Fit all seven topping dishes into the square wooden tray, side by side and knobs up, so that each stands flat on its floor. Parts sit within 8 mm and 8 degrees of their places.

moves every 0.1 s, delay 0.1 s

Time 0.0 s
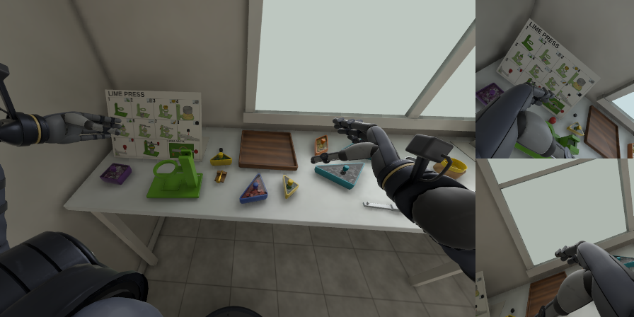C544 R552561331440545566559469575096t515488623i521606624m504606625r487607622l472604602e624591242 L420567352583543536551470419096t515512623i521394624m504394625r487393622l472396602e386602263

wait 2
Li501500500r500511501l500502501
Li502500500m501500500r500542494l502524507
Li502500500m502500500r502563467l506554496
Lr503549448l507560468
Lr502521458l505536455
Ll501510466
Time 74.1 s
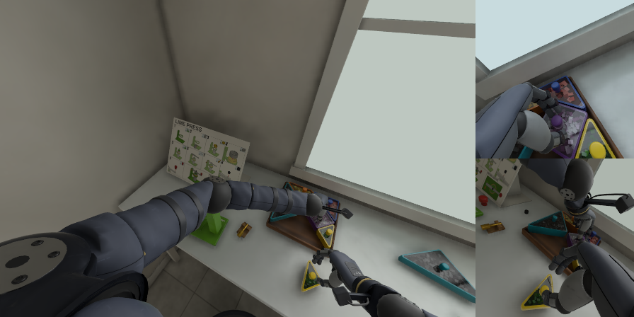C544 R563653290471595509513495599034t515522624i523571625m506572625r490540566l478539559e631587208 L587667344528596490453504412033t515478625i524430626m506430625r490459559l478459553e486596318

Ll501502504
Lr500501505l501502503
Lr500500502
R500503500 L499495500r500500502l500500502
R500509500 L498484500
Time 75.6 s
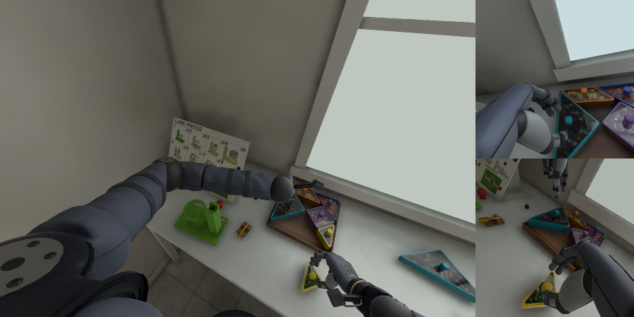C544 R563660290472596509513495599034t515522624i523571625m506572625r490540566l478539559e629590208 L543640354531595505501505400034t515478625i524429626m506429625r490460566l478461560e450590331

L450481511500483500500e467493500
L450481511500484500500e467492499
L450482510499484500500e468491498
L451481510499483500500e469490497
L451481511500483500500e470489496
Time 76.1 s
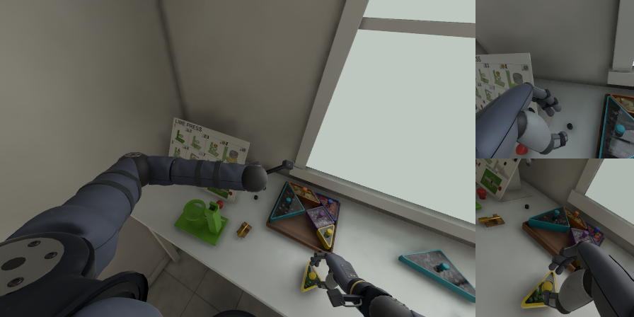C544 R563660290472596509513495599034t515522624i523571625m506572625r490540566l478539559e629590209 L519631359529595514529505404034t515478625i524429626m506429625r490460566l478461560e431585330

L451481511500484501500e470488495
L451481511500484501500e470488494
L453482511500484500500e472487493
L458484509500486500500
L466487507501489500500
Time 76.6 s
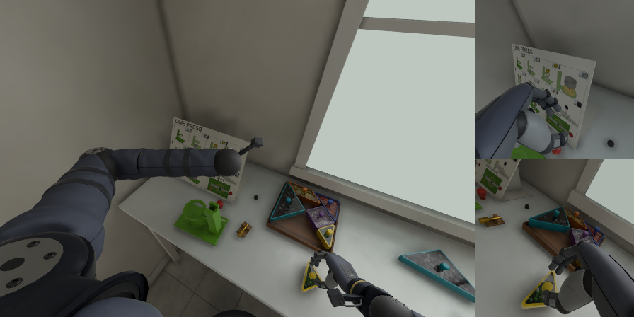C544 R563660290472596509513495599034t515522624i523571625m506572625r490540566l478539559e630590209 L493620365524595522556505417034t515478625i524429626m506429625r490460566l478461560e415578326

L478492505500492500500
L491496503
L498499501500499501500
hold
hold
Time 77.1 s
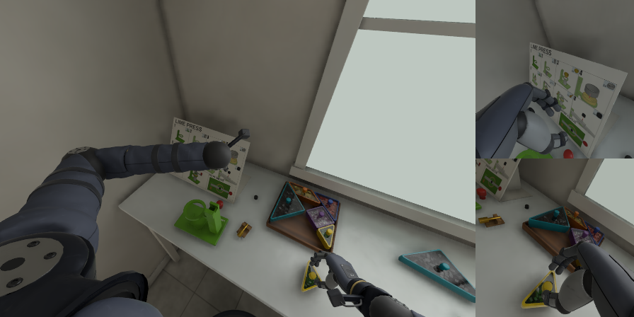C544 R563660290472596509513495599034t515522624i523571625m506572625r490540566l478539559e629590208 L486618366522595524562505421034t515478625i524429626m506429625r490460566l478461560e411577325

R501513500
R501524500
R501522500501500501500
R501513500
R500506500500500500500
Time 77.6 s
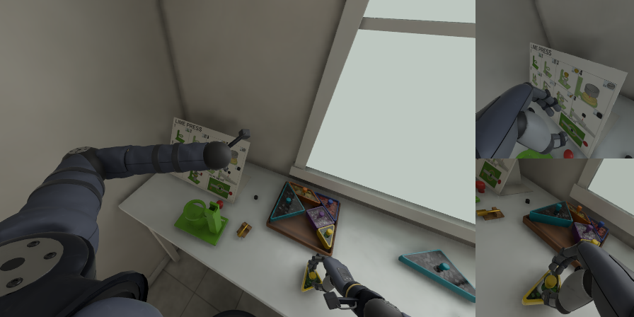C544 R564668290471595509513495599034t515522624i523571625m506572625r490540566l478539559e627594208 L486618366522595524562505421034t515478625i524429626m506429625r490460566l478461560e411577325

hold
hold
hold
Rt500505500i501497500m500496500
hold
Rt500505500i500497500m500495500
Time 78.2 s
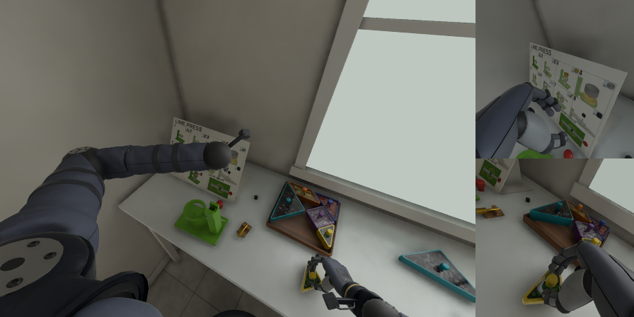C544 R564669290471595509513495599028t515525624i524569625m506569625r490540566l478539559e627594208 L486618366522595524562505421034t515478625i524429626m506429625r490460566l478461560e411577325

Rt500504500i500496500m500495500
Rt500504500m500495500
Rt500504500i500496500m500495500
Rt500504500i500496500m500495500
Rt500504500i500496500m500495500
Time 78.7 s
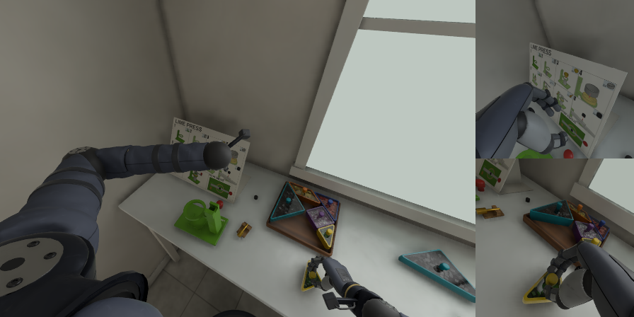C544 R564669290471595509513495599016t515531625i524563625m506561625r490540566l478539559e627594208 L486618366522595524562505421034t515478625i524429626m506429625r490460566l478461560e412577325

Rt500499500i500496500m501500500
Ri500496501m500501500
Rt500505499i499500500m500498499
Rt501513497i499498499m499494498r500500499l501500499
Rt501513497i499497498r500500497l501500497
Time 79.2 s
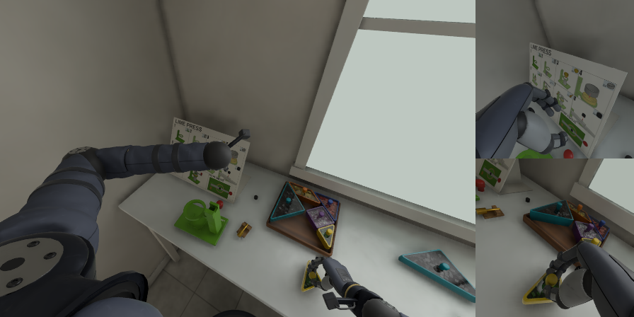C544 R564669290471595509513495599014t515532625i523561626m506560625r490540565l479539559e627594208 L486618366522595524562505421034t515478625i524429626m506429625r490460566l478461560e412577325

Rt501513496i499494498m500493497
Rr500500497l501500497
Ri499494498r500500497
Rt500512496l500500498
Rr500501497l500500498
R500497500
